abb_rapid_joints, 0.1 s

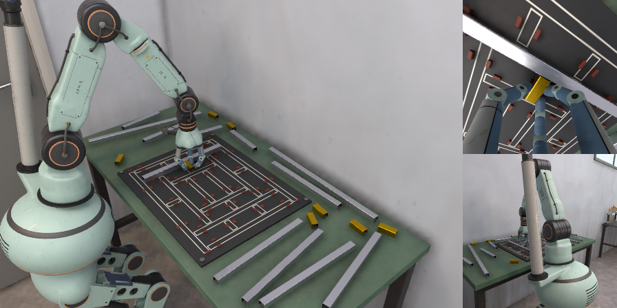R joints 13 12 127 7 32 -20, 336 -81 22, -1 2 -100, 100 1 -1, 19, tips 0 -23 148, 12 8 147, -12 8 147. Torso joints 180. Base. Camera -239 -1112 844, 49 67 -56, 79 -61 -3
MoveAbsJ [13.5,11.7,126.9,6.5,31.8,-19.6], vmax, fine, tool0;
g_MoveTo 18.5;
Set_thumb [0.0,-23.1,148.1];
Set_index [11.6,8.1,146.6];
Set_middle [-12.1,8.0,146.6];
Set_torso [180.4];
Set_base [0.0,0.0,0.0];

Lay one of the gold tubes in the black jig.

MoveAbsJ [13.5,11.7,126.9,6.6,31.7,-19.6], vmax, fine, tool0;
g_MoveTo 3.8;
Set_thumb [0.0,-19.2,145.6];
Set_index [11.9,5.4,145.3];
Set_middle [-13.0,5.9,145.7];
Set_base [-0.2,0.0,0.0];
